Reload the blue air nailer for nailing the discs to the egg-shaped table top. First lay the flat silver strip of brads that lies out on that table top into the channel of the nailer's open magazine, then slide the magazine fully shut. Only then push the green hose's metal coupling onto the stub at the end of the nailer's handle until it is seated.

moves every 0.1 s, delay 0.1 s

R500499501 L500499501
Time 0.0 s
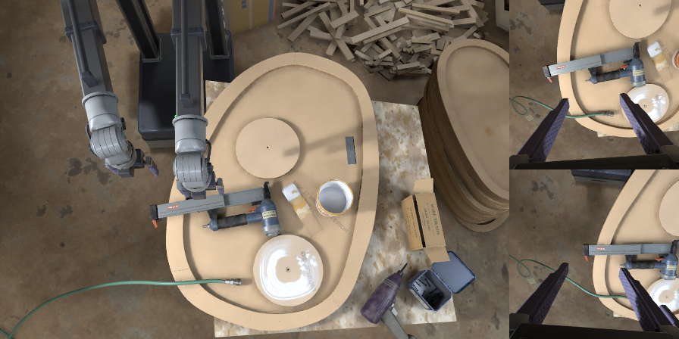C574 R421772326500600500600500506080e413709350 L465772312500600500600500506080e464709337

L505499503499500500500
L513499507497500500497
L522498511495500500500
L528498514494500500500
L532498516493500499500
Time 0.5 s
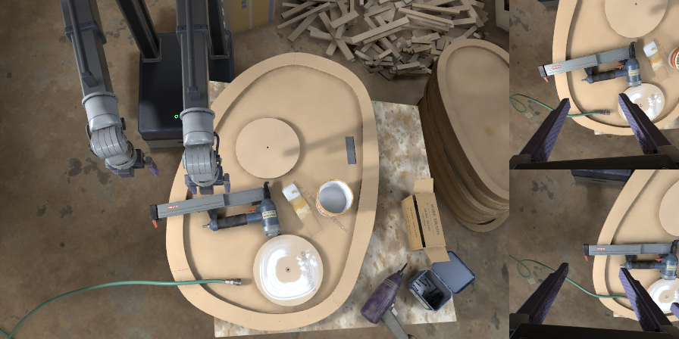C574 R421772326500600500600500506080e413709350 L471772315500600496600500506077e468709341

L532497516493500499496
R499499501 L533497516494500499500
L533497516494500500500
L533496516493500500500
L533496516493500499496
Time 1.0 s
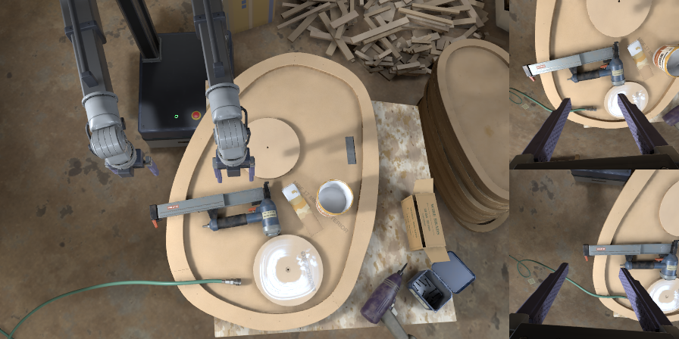C574 R421772326500600500600500506080e413709350 L488771323501599484600500506073e481709356

R499499500500499500500 L532496516493500499500
R498499499499497499494 L532495515493500500500
R495499497498493498500 L532495516493500500500
R491498495497487496490 L533495516494500499497
R489498494496483495500 L532495516494500499500
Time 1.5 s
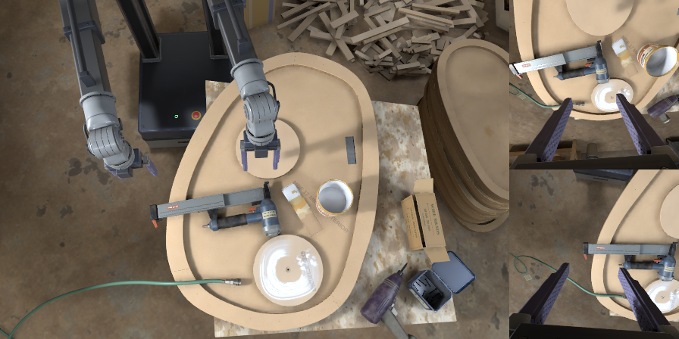C574 R420772325502600498599498512073e412709350 L504770330501596473600501506066e495709370

R488498493495482494495 L532494515493500499500
R489498493495481494500 L532494516493500499500
R488497493495481494496 L533494516494500499496
R489497494496481495500 L532494516494500500500
R488496493496482495495 L532494516495500500497
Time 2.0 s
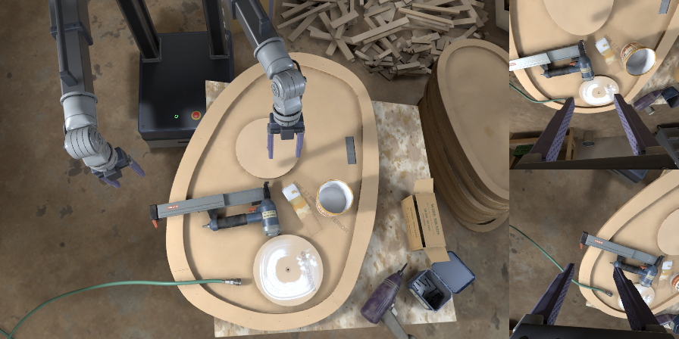C574 R414771321513599493589491544061e402709350 L521767338502593462600500505062e507709383

R489496493495482494500 L532495516495500500500
R488496493495482494495 L533495516496500499500
R489496494495481495500 L532495516496500499500
R489495494496482495496 L531495516497500500495
R489494494496481494500 L532495517497500500500
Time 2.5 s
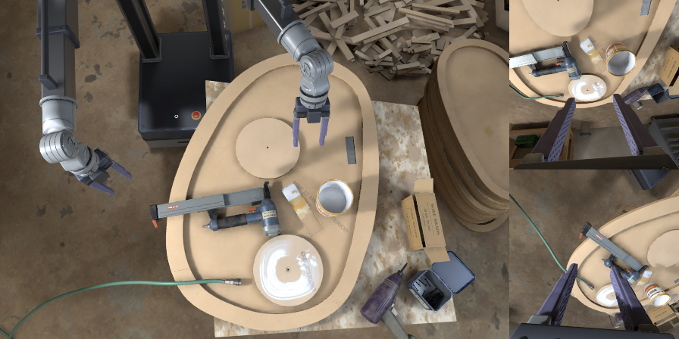C574 R409770317525596492570488571048e391709348 L537765346502589455600500505055e521709394

R489494494496482494495 L533495516497500500500
R489495494495482494500 L532496516497500499500
R488494495495481495496 L533496517497500499495
R488494495495481495500 L532495517497500499500
R488494495496482495495 L532495516497500500500
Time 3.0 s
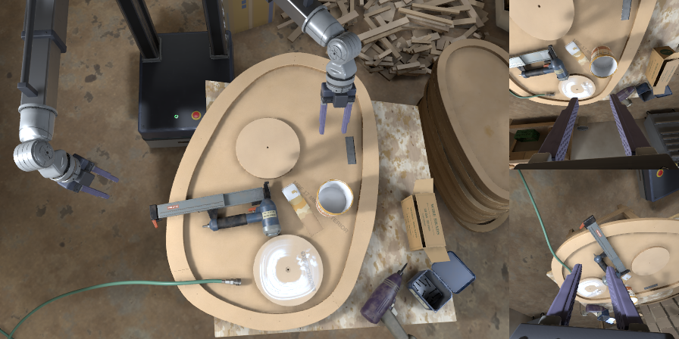C574 R403767314537593495542489590038e380709343 L554764354502587450600500505049e534709403

R489494494496482494500 L532495516496500500500
R488494494496481494495 L533495517496500500496
R488494495495481494500 L532495517497500499500
R488494495495481494496 L532495516497500499497
R488493495495482494500 L532495516497500500500
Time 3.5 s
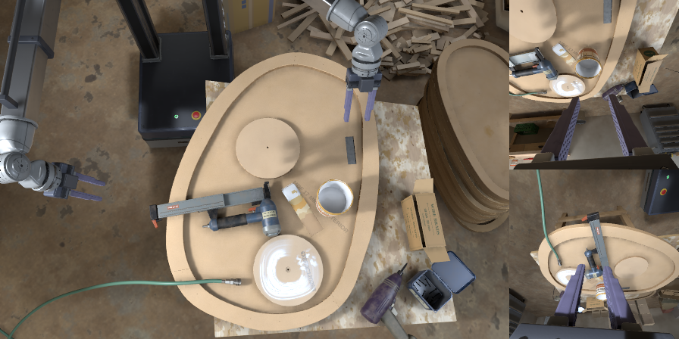C574 R398765311546589501510493599025e370709336 L570762362503584445600500505042e548709412

R488493495496482495500 L532494516497500500500
R489494496497484495500 L528495515497500500500
R492496497497488496500 L521496511
R495497498498493498500 L512497507
R498498500499497499497
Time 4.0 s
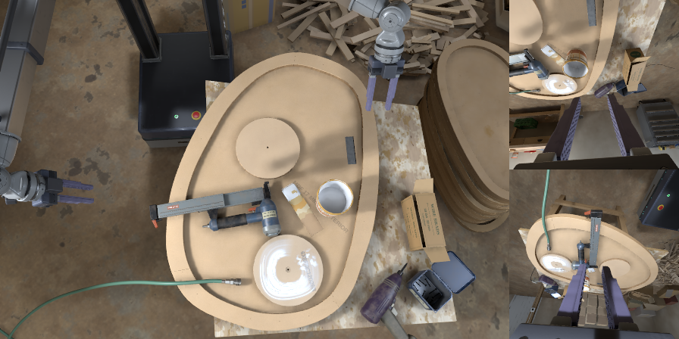C574 R393762309552585509484500599024e362709329 L584760369502581441600500505042e561709420

hold
R499500501
hold
L500499500499500500500
hold
hold
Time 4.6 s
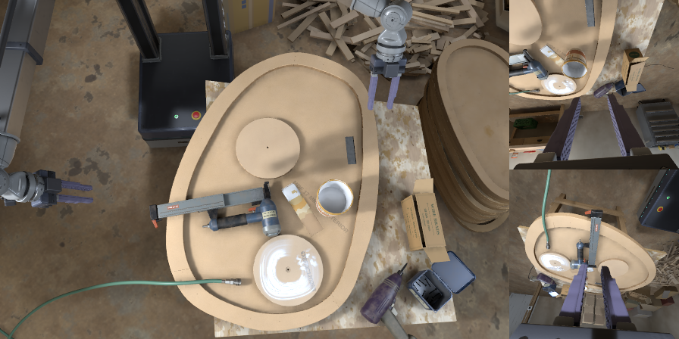C574 R393762309552585509482500598021e361709328 L585760369502581441600500505042e562709421

hold
hold
hold
L498499501
R499499501
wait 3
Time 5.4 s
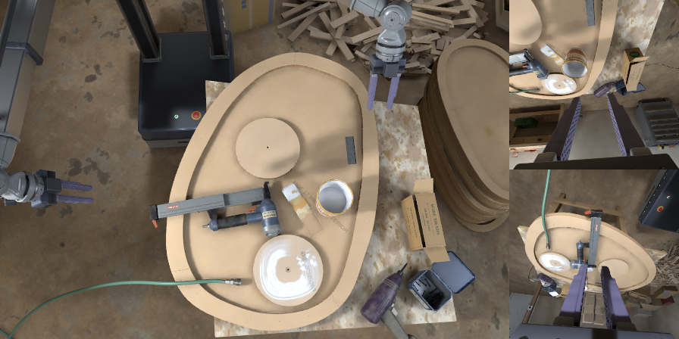C574 R393762309552585509482500598021e361709328 L584760369502581441600500505042e562709421

R499500500
R499503500e500503499 L500502501e500503500
R499507500e500508499 L500506501e500508500
R499512501e500512499 L499511501e500512500
R499515501e500516500 L499515500e499516500
R499519501e500520499 L499519500e499520499
R500522500e501522499 L500522500e500522499
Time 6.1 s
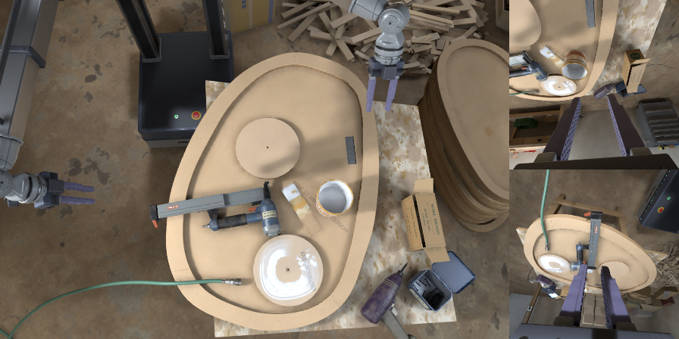C574 R392767309552585509482500598021e361714328 L584764370502581441600500505042e562714421

R500525500e502523499 L499525501e500523498
R500528500e504524500 L499528501e500524497
R499529501e504524500 L499529501e500524496
R499529501e503524500 L500528500e500524497
R499528501e502524500 L499527500e500524498
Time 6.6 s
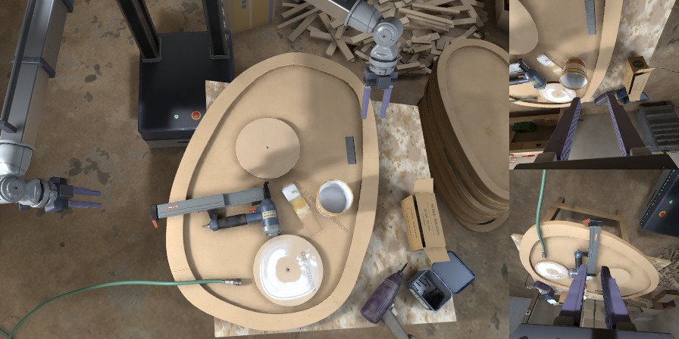C574 R392779309551586509482500598021e362726328 L584777370502582442600500505042e562726420

R500527500e501524499 L499527500e500524499
R500527500e500524499 L499526501e500524500
R499526500e500524499 L500526501e500524500
R499526501e500524500 L500526501e500524500
R499527501e501524500 L499526500e500524499
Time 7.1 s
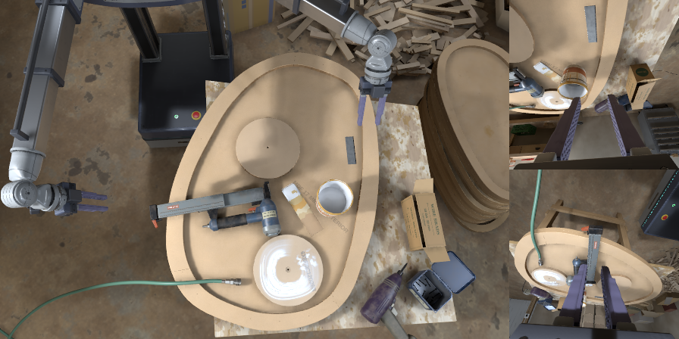C574 R392793309551586509482500598021e362741328 L584791370502582442600500505042e562741420

R500527501e501524500 L499526500e499524499
R500527500e501524499 L499526500e500524499
R499527500e501524499 L500527501e500524499
R499527500e501524499 L500527501e500524499
R499528501e501524500 L500527501e500524499
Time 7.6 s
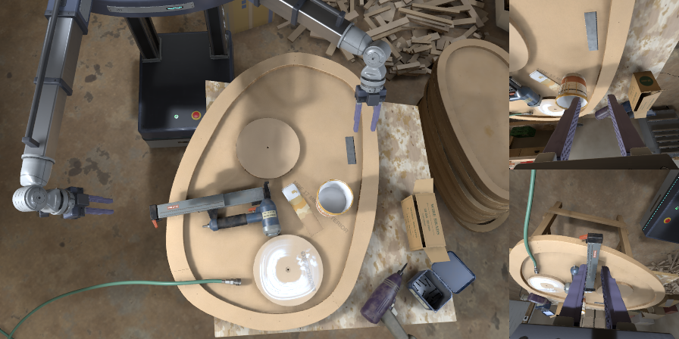C574 R393804309551586509482500598021e362751328 L584802369502582443600500505042e562751420

R499528501e501524500 L499527500e499524499
R500527501e501524500 L499527500e499524499
R500527500e501524499 L499527500e499524499
R499527500e500524499 L500526501e500524500
R499526500e500524499 L500525501e500524501
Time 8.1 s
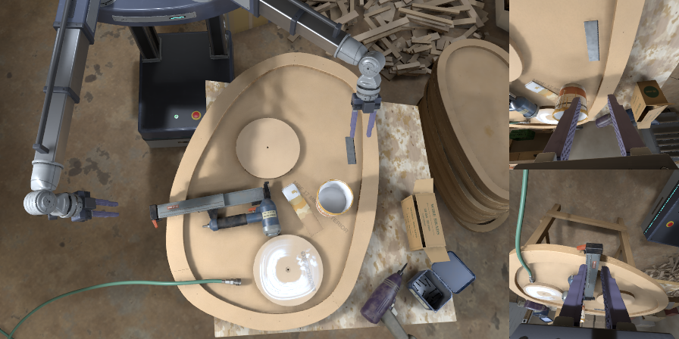C574 R393818309551586509482500598021e362766328 L584816369502582443600500505042e562766420

R499527501e500524500 L499526501e500524500
R500527501e501524500 L499527500e499524499
R500527500e501524500 L499527500e500524499
R499528500e501524499 L500527500e500524499
R499528500e501524499 L500527501e500524500
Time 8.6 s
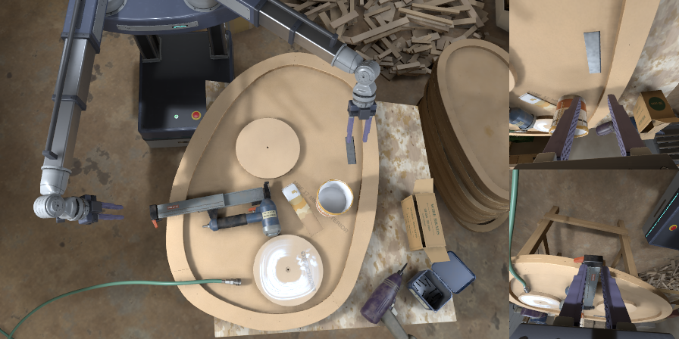C574 R393829309551586509482500598021e362776329 L584827369502582443600500505042e562776420

R499527501e501524500 L500526501e500524500
R500527501e501524500 L499526501e499524500
R500525501e500524499 L499525500e499524500
R500522500e498524499 L499522500e499524502
R499518500e497521498 L500518500e499521503
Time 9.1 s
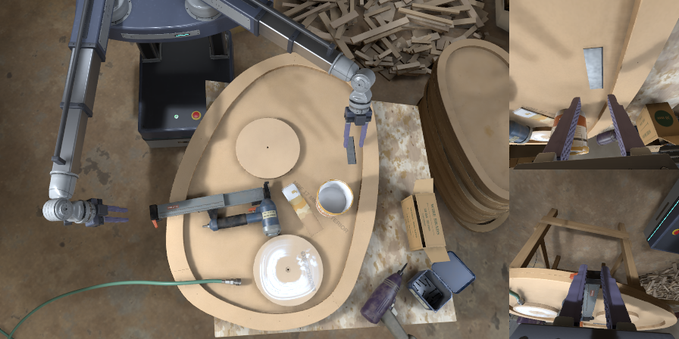C574 R393842309551586509482500598021e362788329 L584840370502582442600500505042e562788420

R499513500e498515499 L500512501e500515502
R499507500e500508499 L500507501e500508501
hold
R499500501
R499499501
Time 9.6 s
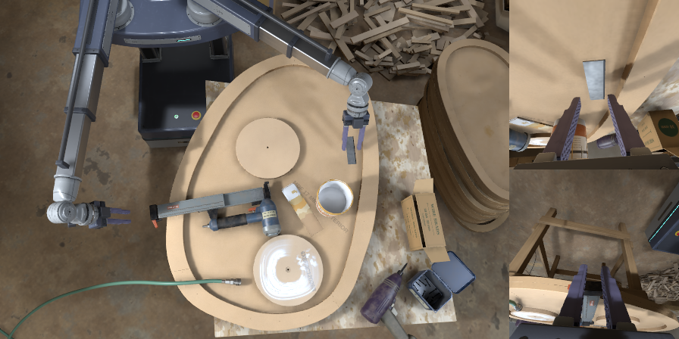C574 R393848309552585509482500598021e361795328 L584846370502581441600500505042e562795421

hold
hold
L500500500501500500500
L500502500502500500500
L501504500504500500500
L501505500505500500500
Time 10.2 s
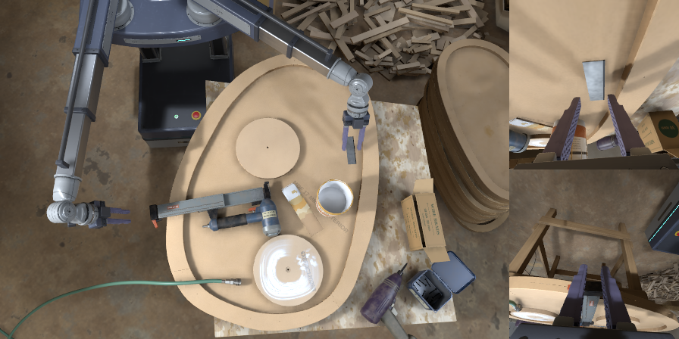C574 R392848309552585509482500598021e361795328 L585846370502582442600500505042e563795420

L501505500505500500500
L501505500505500500500
L501505500506500500500
L501505500506500500500
L501505500506500500500
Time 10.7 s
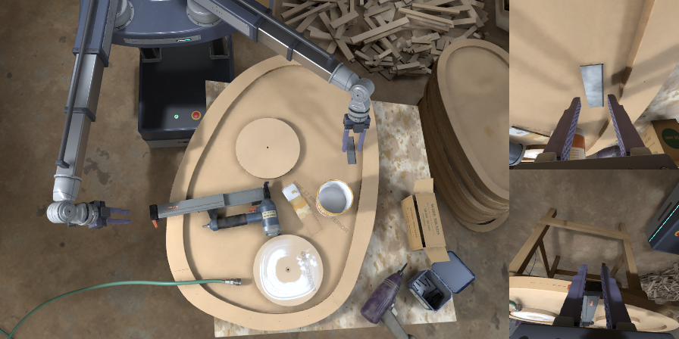C574 R392848309552585509482500598021e361795328 L585849369502586450600500505042e564795416

L500505500506500500500
L499505500506500500500
L499505500506500500500
L500503500505500500500
L500499500499500500500
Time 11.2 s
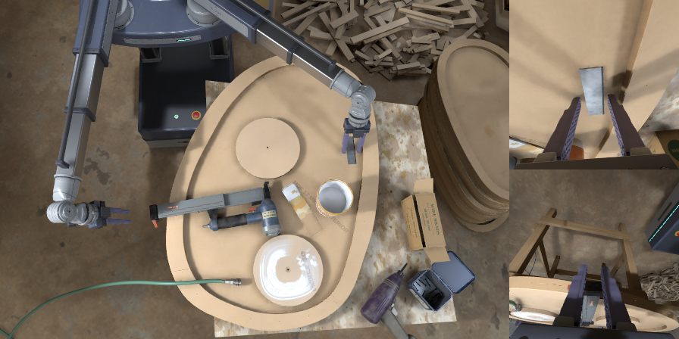C574 R392848309552585509482500598021e361795328 L585852369502591459600500505042e565795410

hold
hold
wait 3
L500499500500501500496
hold
hold
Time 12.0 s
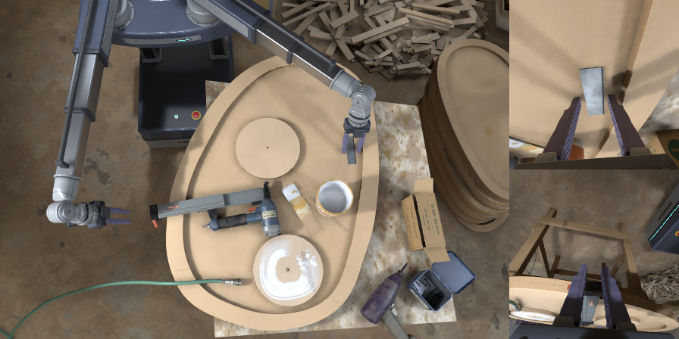C574 R392848309552585509482500598021e361795328 L585852369502591458600500504042e565795411

L500499500500500500496
hold
L500499500500500500496
hold
L500499500500500500496
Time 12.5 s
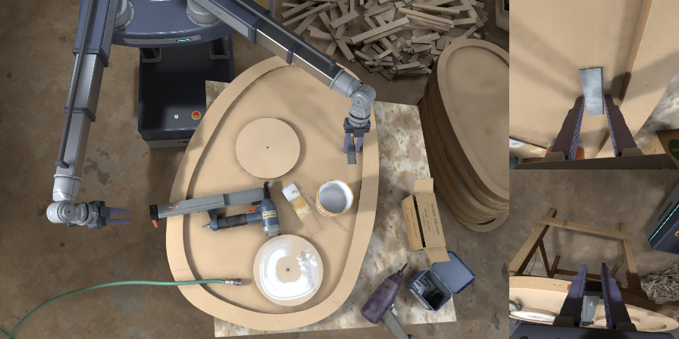C574 R392848309552585509482500598021e361795328 L585852369502591458600500504031e565795411

hold
L500499500500500500496
hold
L500499500500500500496
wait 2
R500498500 L500498500
R500492500e500493500 L500492500e500493499
R500484500e500485500 L500484500e500485499
R499479501e500480500 L499478500e500480500
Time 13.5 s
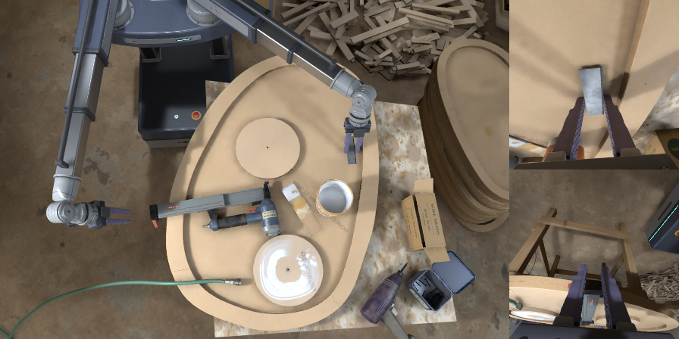C574 R392847309552585509482500598021e361794328 L586851369502591458600500504029e565794411

R499480501e500481500 L499479500e500481500
R499487500e500488500 L499487500e500488500
L500494501
R500499500
hold
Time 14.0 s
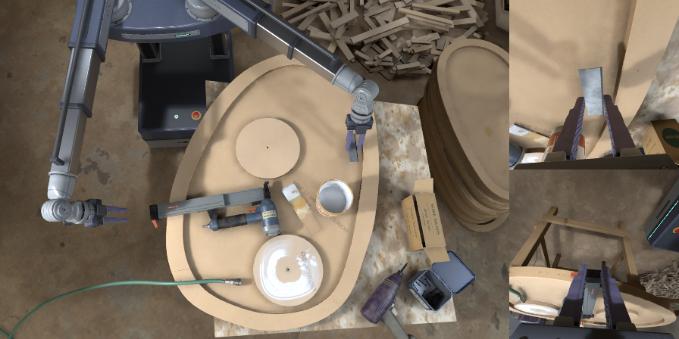C574 R392840309552585509482500598021e361787328 L586844369502591458600500504029e565787411

hold
hold
L494494498495500500500
L486489495491502500500
L470487491489509500500
L455488487491517501500
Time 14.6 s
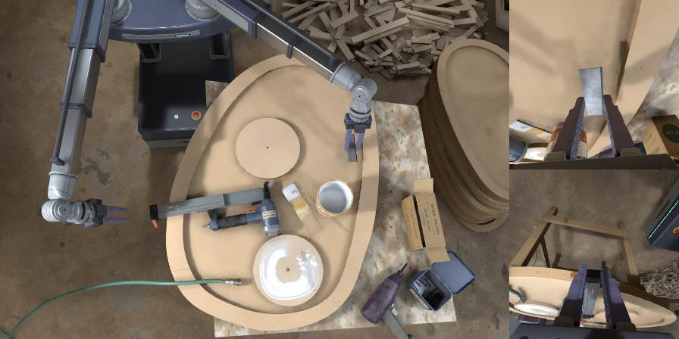C574 R392841309552585509482500598021e361787328 L583843368501588453600500503029e563787413

L445491486494523501500
L444493487496525501500
L443494487497526501500
L444494487497526501500
L444494488497526501500
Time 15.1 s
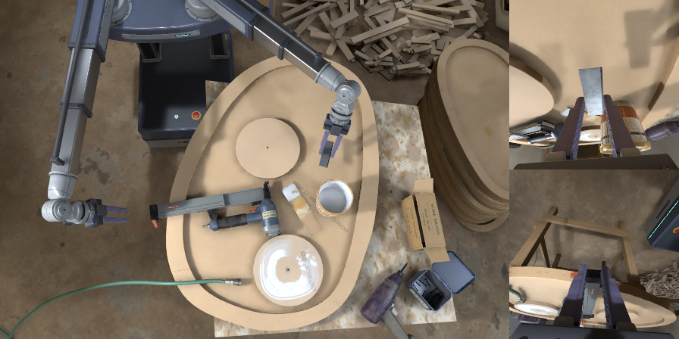C574 R392841309552585509482500598021e361787328 L558839361481582447594500467029e551787412

L445495489497525501500
L444496489498525501500
L445498489499524500505
L444499489500524500500
L446499490500523499500
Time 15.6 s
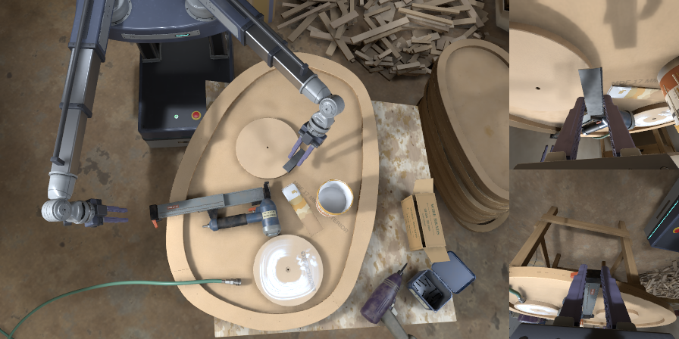C574 R392841309552585509482500598021e361787328 L527838355457580459568499427029e536787398

L446500490500523499500
L446500490500524499500
L446500490500523499500
L448500488500522499500
L456500481500519499500
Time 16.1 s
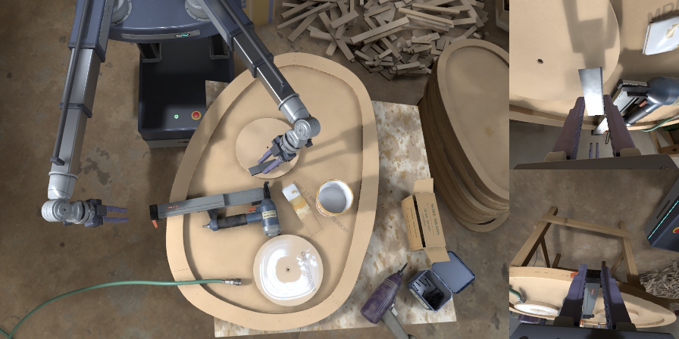C574 R392841309552585509482500598021e361787328 L500839349446581479534498406029e519787382

L467500470500515498500
L482501459500508498500
L493501453
L499500460500500499500
L499499473
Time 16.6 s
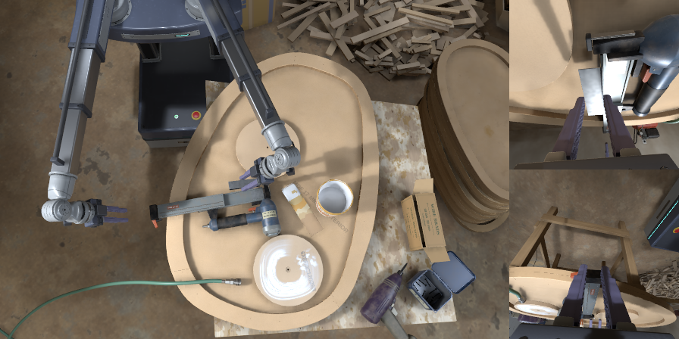C574 R392841309552585509482500598021e361787328 L489840333445583489517498401029e513787363

L500499488
hold
hold
hold
hold
